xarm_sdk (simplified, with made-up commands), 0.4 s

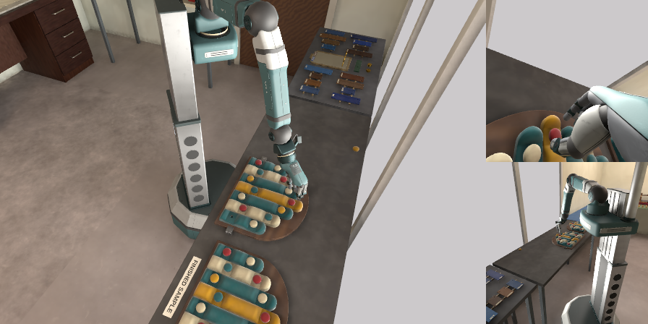R 214 -589 85, 0 0 -100, 23 -97 0, 23, tips 15 21 124, 15 73 126, 6 44 74. Base. Camera -189 -1177 997, 21 64 -74, 96 -29 2
arm.set_servo_cartesian([213.5, -589.2, 84.9, 179.8, 0.1, 13.4])
arm.set_gripper_position(203)
arm.move_thumb(14.8, 20.5, 124.4)
arm.move_index(15.2, 73.3, 125.7)
arm.move_middle(6.1, 43.5, 74.2)
base.move(0.0, 0.0, 0.0)

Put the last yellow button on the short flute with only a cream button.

arm.set_servo_cartesian([324.0, -541.0, 88.3, 180.0, 0.1, 24.6])
arm.move_thumb(14.9, 20.6, 124.5)
arm.move_index(14.9, 73.0, 125.7)
arm.move_middle(6.1, 43.3, 74.1)
